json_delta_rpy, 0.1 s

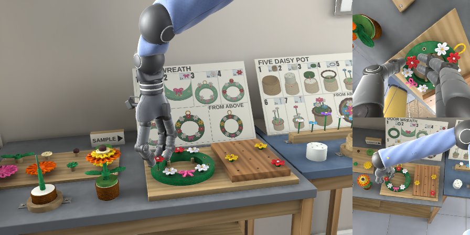R 657 302 78, 0 -1 -100, 52 -85 1, 28, tips 0 -25 176, 15 25 178, -15 25 177. Camera -99 582 442, 87 -40 -30, -43 -90 -5

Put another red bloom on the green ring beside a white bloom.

{"arm": {"position": {"x": -0.5, "y": 0.0, "z": -1.3}, "grip": 0.09}}
